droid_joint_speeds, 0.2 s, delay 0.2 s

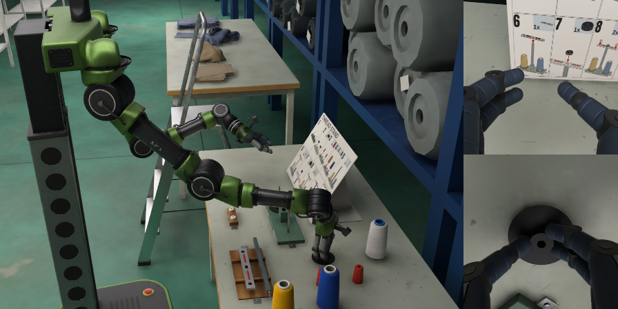R joints 26 42 46 38 -72 107, 691 -448 761, 0 0 -100, -77 -64 0, 17, tips 0 -19 146, 12 13 147, -12 18 147. L joints 0 12 98 53 -73 57, 695 114 889, 80 -17 -57, -21 -98 0, 36, tips 0 27 146, 12 -26 146, -12 -26 147. Torso joints 555. Base. Camera 38 -1706 1802, 24 87 -44, 96 -28 -2

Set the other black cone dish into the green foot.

[-0.12, -0.26, 0.93, -0.06, -0.55, 0.38, 1.00, 0.000, 0.005, -0.001, 0.000, -0.008, -0.004, 0.000, -0.007, -0.003, 0.00, 0.00, 0.00, 0.00, 0.00, 0.00, 0.72, 0.000, 0.000, 0.000, 0.000, 0.000, 0.000, 0.000, 0.000, 0.000, 0.000, 0.000, 0.000, 0.00]
